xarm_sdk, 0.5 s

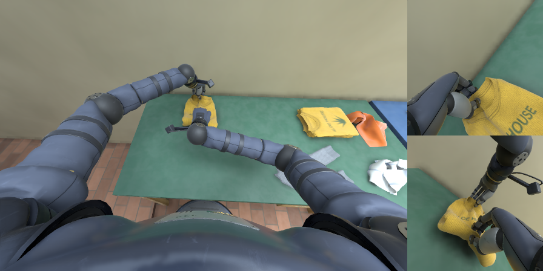R 521 49 887, 34 0 -94, 94 -1 34, 0, tips 16 43 122, 21 60 126, 5 56 124, -13 53 122, -28 55 109. L 691 53 881, -5 2 -100, -94 35 5, 0, tips 17 -46 121, 21 -59 125, 4 -54 123, -12 -53 121, -27 -55 109. Base. Head 3 58. Camera 119 4 1409, 53 3 -85, 5 -100 0
right.set_servo_cartesian([521.0, 48.7, 886.6, 160.2, -0.1, 89.5])
right.set_gripper_position(0)
right.move_thumb(15.8, 43.1, 121.8)
right.move_index(21.1, 59.7, 125.6)
right.move_middle(4.6, 56.4, 124.3)
right.move_ring(-12.6, 53.1, 121.7)
right.move_little(-27.7, 54.8, 109.5)
left.set_servo_cartesian([690.6, 53.2, 880.8, 177.2, 0.0, -110.3])
left.set_gripper_position(0)
left.move_thumb(16.6, -46.0, 120.7)
left.move_index(21.2, -59.0, 125.0)
left.move_middle(3.8, -53.6, 123.4)
left.move_ring(-12.1, -53.0, 121.5)
left.move_little(-27.2, -54.8, 109.2)
base.move(0.0, 0.0, 0.0)
head.move(3.0, 58.1)

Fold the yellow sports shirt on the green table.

right.set_servo_cartesian([518.1, 47.3, 924.9, 160.3, -0.1, 89.4])
right.move_thumb(16.9, 57.2, 115.8)
right.move_index(20.4, 47.2, 121.1)
right.move_middle(4.7, 53.1, 122.9)
right.move_ring(-12.6, 53.1, 121.6)
right.move_little(-27.6, 54.8, 109.5)
left.set_servo_cartesian([688.3, 52.5, 920.0, 177.2, 0.0, -110.3])
left.move_thumb(17.2, -56.0, 116.3)
left.move_index(20.0, -48.2, 121.0)
left.move_middle(4.0, -52.8, 122.7)
left.move_ring(-12.1, -53.3, 121.5)
left.move_little(-27.1, -54.8, 109.3)
base.move(0.1, 0.0, 0.0)
head.move(2.8, 58.1)
